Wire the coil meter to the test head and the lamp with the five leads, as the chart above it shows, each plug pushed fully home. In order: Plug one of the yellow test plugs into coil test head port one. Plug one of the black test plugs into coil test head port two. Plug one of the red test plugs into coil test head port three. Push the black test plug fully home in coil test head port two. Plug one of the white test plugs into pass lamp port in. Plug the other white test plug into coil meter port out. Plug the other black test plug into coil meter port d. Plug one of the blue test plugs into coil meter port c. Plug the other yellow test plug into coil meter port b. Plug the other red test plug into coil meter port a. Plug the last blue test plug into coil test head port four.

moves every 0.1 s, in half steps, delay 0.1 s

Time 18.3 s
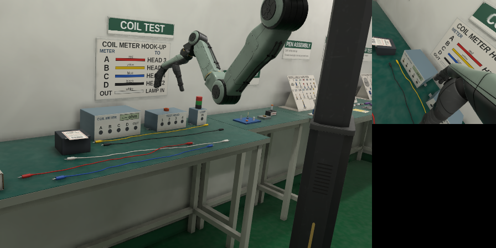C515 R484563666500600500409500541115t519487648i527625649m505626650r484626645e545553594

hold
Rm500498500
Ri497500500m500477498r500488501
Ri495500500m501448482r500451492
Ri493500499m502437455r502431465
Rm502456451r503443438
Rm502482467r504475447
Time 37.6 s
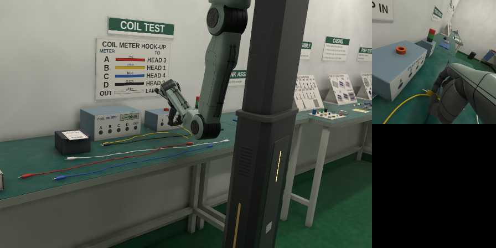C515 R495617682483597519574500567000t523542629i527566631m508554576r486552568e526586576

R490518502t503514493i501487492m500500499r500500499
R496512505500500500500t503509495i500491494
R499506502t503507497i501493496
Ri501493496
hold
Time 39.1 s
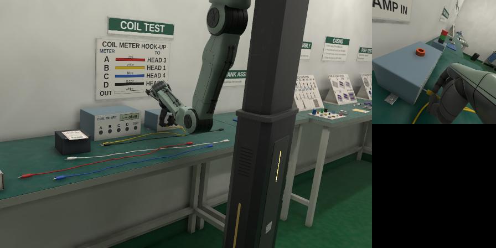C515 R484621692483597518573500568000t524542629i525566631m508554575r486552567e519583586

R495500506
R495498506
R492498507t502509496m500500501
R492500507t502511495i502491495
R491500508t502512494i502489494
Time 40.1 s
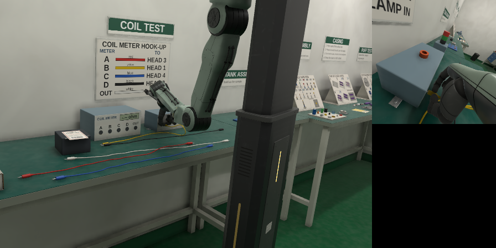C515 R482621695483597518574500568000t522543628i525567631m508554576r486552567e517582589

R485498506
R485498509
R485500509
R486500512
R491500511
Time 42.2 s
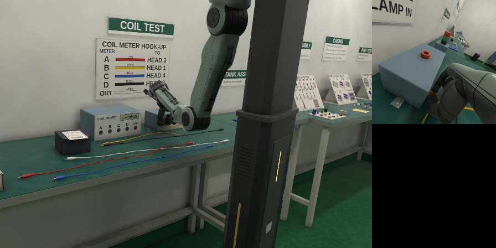C515 R481621696483597518573500568000t524542629i525567631m508554576r486552567e516582590

R523464493498506499500t500499500i500501500
R548460500498516499500t500495500i499505500m500500501r500499501
R571470511498528499500t499492501i499509499m500499506r500498506
R576484520498534499500t498490501i498511499m500500507r500497509
R578496524497534497500t498494501m500500507r500497508
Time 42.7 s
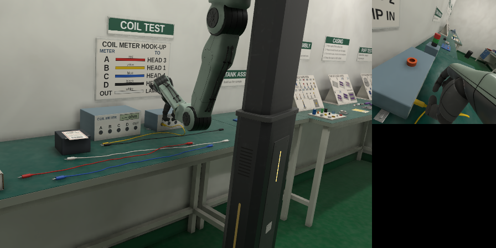C515 R491613696486597519581500559007t524537629i525573631m508554578r487551569e517582591

R580502526497534497500t499499499m499500506r500499506
R578502527497536497500m499499506r500500504
R577502526497536497500m500499504
R575502527498536499500
R577502526498536499500
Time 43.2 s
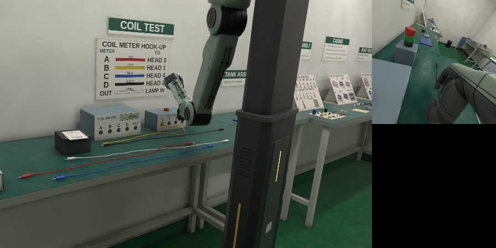C515 R513613703493598520596500529015t522532628i523580630m508553589r487548579e519579601

R577502526497534497500
R577500526497534497500
R577500526496536499500
R575502527497536500500
R575504527498534499500
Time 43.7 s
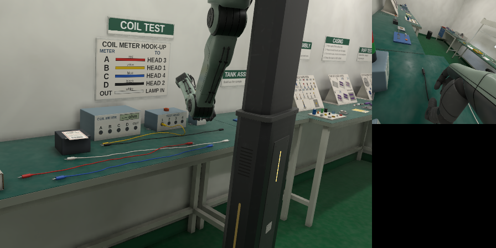C515 R535614710500598518600500496015t522532628i523580630m508552589r487549579e522572614

R572504525498532499500
R566506523497530500500
R556514520497526500500
R544520515498520499500
R525520507500512500500
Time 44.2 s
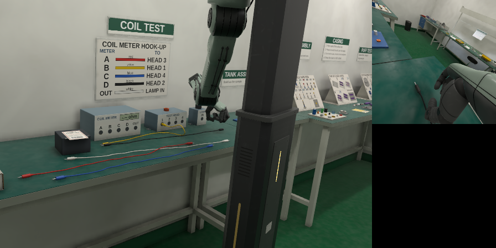C515 R554616717505599515594500466015t522532628i523580630m508552589r487549579e528562629

R510518503
R502514501
R500508500
hold
hold
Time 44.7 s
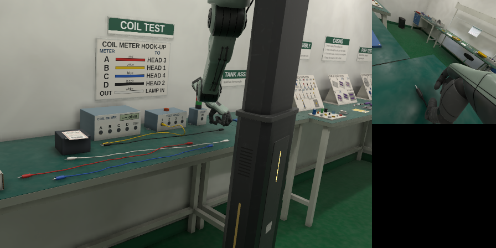C515 R557621718506599514592500461015t522532628i523580630m508552589r487549579e529559632

hold
R506508521500502500500
R514520537
R514526537
R510532526
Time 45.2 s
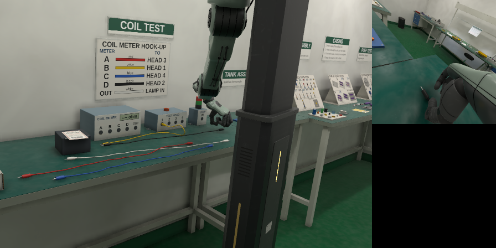C515 R559624723506599514592500461015t522532628i523580630m508552589r487548579e530554637

R507528513
R502522504
R500514500
hold
R500502500
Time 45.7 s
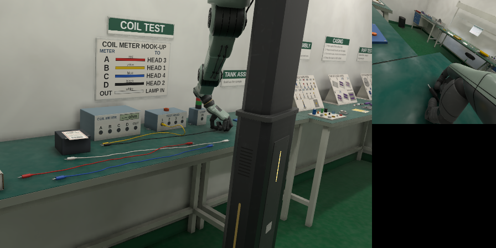C515 R560630726506599514592500460015t522532628i523580630m508552589r487548579e530543646

hold
Rt500503500i500497500
Rt500505500i500495500
hold
Ri501496500
Ri501496500
Rt500501500i501496500
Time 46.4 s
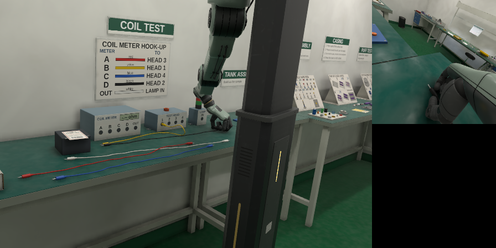C515 R560630726506599514592500461008t522537628i524576630m508552589r487548579e530544645

Rt500502501i500496501
Rt500503501i500496501
Ri500495500
Rt500499499i500499499
Rt500506497i501494497m500500498r500500499
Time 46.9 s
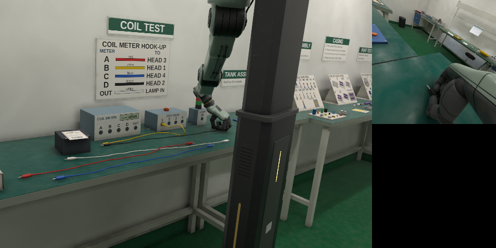C515 R560630726506599514592500461003t522539629i524570631m508552589r487548579e530544645

Rt501512494i502489494m500500496r500500496
Rt502516493i503486492
Rm500500496r500500496
Rt502514494i502486493m500500496r500500497
Rm500500496r500500497
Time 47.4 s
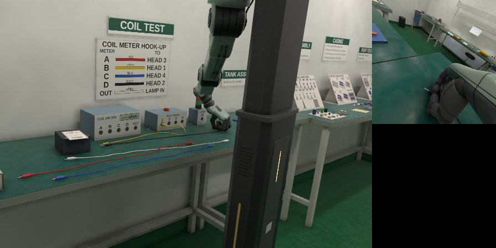C515 R560630726506599514592500461000t522543627i526566629m508553585r487549575e530544645

Rt502515493m500500496r500501497
Ri499486492m500500496r500501497
hold
Rt504515492m500501497r500501497
hold
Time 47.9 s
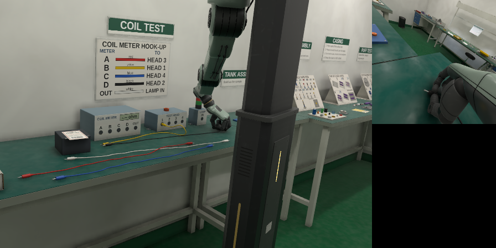C515 R560630726506599514592500461000t521543628i526566630m508553578r487550570e530544645

hold
Rr500501499
R500500500
R500498500
R500494500
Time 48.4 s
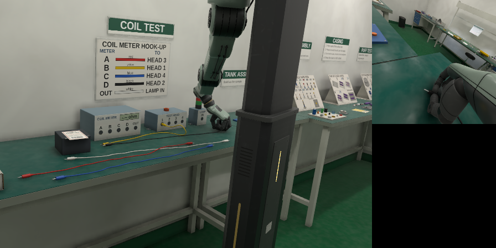C515 R560630726506599514592500461000t522543628i526566630m508554576r486551568e530544645

R498488499
R498482499
R500480500
R500478500
R500476500
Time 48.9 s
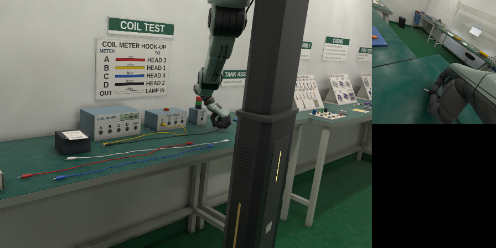C515 R560626726506599514592500461000t522543628i526566630m508554576r486551568e530547643

R500476500
R500480500
hold
hold
hold
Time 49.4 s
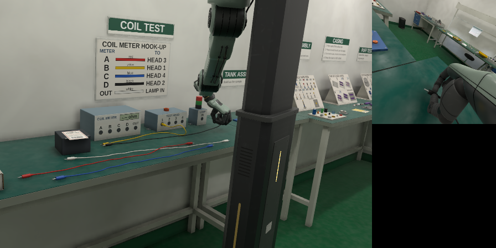C515 R560621726506599514592500461000t522543628i526566630m508554576r486551567e530549641

hold
hold
R491488492502494501500
R480476484502488504500
R467480474501482506500
